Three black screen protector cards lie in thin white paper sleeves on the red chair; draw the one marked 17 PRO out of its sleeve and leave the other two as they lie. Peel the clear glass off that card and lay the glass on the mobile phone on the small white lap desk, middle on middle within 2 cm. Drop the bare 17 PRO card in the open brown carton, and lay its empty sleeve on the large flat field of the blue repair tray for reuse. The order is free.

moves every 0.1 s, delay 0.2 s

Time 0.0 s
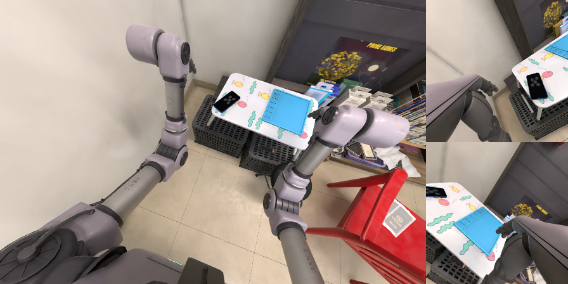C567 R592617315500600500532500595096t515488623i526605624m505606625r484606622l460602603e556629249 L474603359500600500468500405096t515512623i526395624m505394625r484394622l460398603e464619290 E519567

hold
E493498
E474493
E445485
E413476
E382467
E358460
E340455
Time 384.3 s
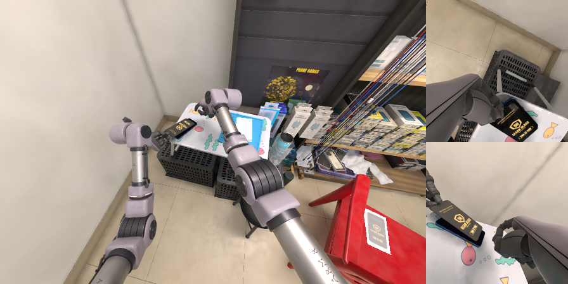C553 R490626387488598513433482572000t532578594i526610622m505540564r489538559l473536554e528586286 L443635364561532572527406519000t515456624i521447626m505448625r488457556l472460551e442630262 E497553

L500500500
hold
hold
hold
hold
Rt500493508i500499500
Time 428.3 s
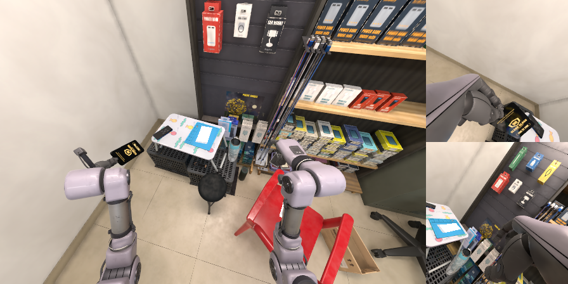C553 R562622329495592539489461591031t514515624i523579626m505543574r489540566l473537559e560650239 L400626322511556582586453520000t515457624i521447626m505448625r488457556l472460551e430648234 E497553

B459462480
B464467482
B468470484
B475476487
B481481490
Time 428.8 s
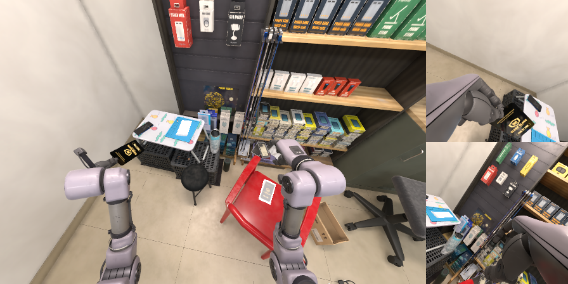C553 R562623329495592539489461591031t514515624i523579626m505543574r489540566l473537559e558650241 L400626322511556582586453520000t515457624i521447626m505448625r488457556l472460551e429648235 E497553

B487487493
B493493497
B497496498
B498492497
B497484494
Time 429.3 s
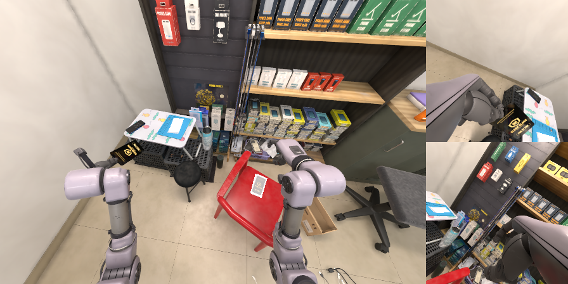C553 R561623329495592539489461591031t514515624i523579626m505543574r489540566l473537559e560650239 L400625322511555582586453520000t515457624i521447626m505448625r488457556l472460551e430648234 E497553

B495475491
B493467487
B491459484
B489452481
B488446479
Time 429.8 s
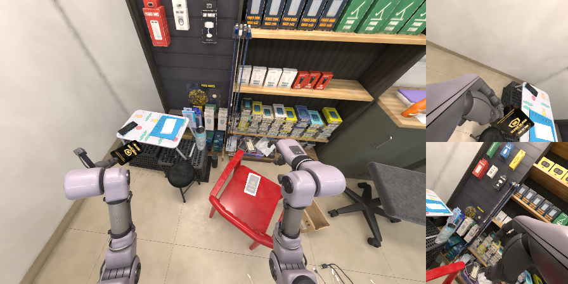C553 R561623329495592539489461591031t514515624i523579626m505543574r489540566l473537559e560650239 L400625322511555582586453520000t515457624i521447626m505448625r488457556l472460551e431648234 E497553

B487441477
Lt505471485i498521489 B486436475
B484432473
B484430472
B484429471
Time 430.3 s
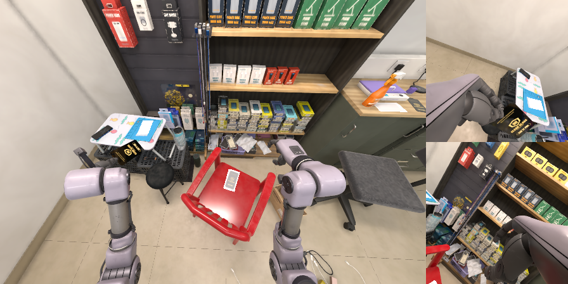C553 R562622329495592539489460591031t514515624i523579626m505543574r489540566l473537559e556650240 L400626322512555582586453520000t515457624i521448625m505448625r488457556l472460551e426648234 E497553

B483427471
B483427471
B484428472
B484430472
B484432473
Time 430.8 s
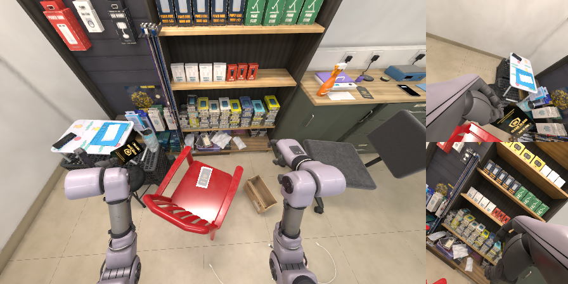C553 R562623329495592539489461591031t514515624i523579626m505543574r489540566l473537559e555650240 L400626322511556582586453520000t515457624i521448625m505448625r488457556l472460551e426648234 E497553

B486437475
B487440477
B488447479
B490454482
B491460484
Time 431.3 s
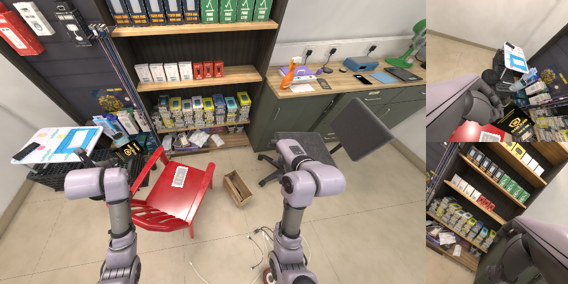C553 R562622329495592539489460591031t514515624i523579626m505543574r489540566l473537559e557650240 L400626322511555582586453520000t515457624i521448625m505448625r488457556l472460551e427648234 E497553

B493468487
B495476490
B497484494
hold
B501495498
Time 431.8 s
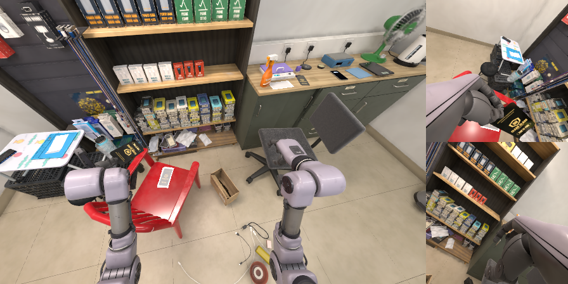C553 R562622329495592539489461591031t514515624i523579626m505543574r489540566l473537559e559650239 L400626322511555582586453520000t515457624i521448625m505448625r488457556l472460551e430648234 E497553

B503491497
B506482494
B508474492
L504501501 B511466489
B514458487
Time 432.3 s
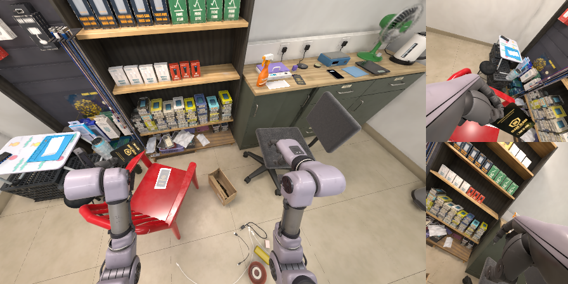C553 R561623329495592539489461591031t514515624i523579626m505543574r489540566l473537559e560650239 L400625322512555582586453519000t515457624i521448625m505448625r488457556l472460551e430648234 E497553

B516451485
B517445483
B519440481
B520436480
B521433479
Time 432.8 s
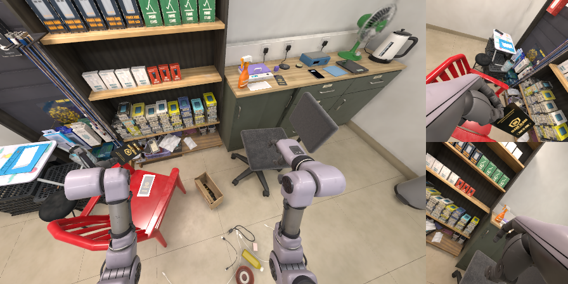C553 R561623329495592539489461591031t514515624i523579626m505543574r489540566l473537559e560650239 L400625322511555582586453520000t515457624i521448625m505448625r488457556l472460551e431648234 E497553

B522431478
B523428477
B522429477
B522430478
B522430478
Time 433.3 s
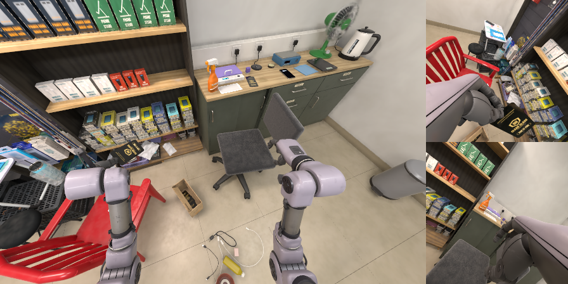C553 R562622329495592539489460591031t514515624i523579626m505543574r489540566l473537559e559650239 L400626322512555582586453520000t515457624i521448625m505448625r488457556l472460551e430648234 E497553

B522433479
B520438480
B519441481
B517447483
B515452485
